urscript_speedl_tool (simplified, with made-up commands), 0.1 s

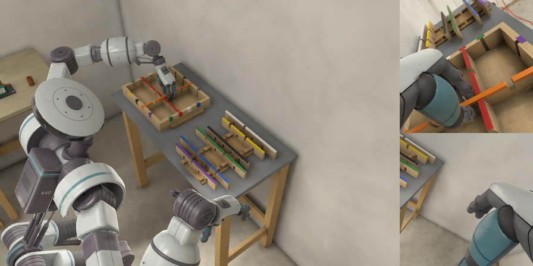R 50 1068 637, 0 100 0, 81 0 59, 119, tips 21 -14 152, 30 130 154, 6 130 155. L -195 1309 1558, 2 100 0, -65 1 76, 7, tips 21 -43 154, 33 -70 155, 9 -71 154. Base. Camera 1366, -2 72 70, 100 2 0

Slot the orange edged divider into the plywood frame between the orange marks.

right: speedl(in_tool([0.000, 0.000, 0.000, 0.00, 0.00, 0.00]), a=5)
right: rq_move(0)
right: set_thumb([0.000, 0.000, 0.000])
right: set_index([0.000, 0.000, 0.000])
right: set_middle([0.000, 0.000, 0.000])
left: speedl(in_tool([0.000, 0.000, -0.041, 0.00, 0.00, 0.00]), a=5)
left: rq_move(236)
left: set_thumb([0.002, 0.028, 0.001])
left: set_index([-0.004, -0.029, 0.002])
left: set_middle([0.000, -0.024, -0.001])
set_base([0.000, 0.000, 0.00])
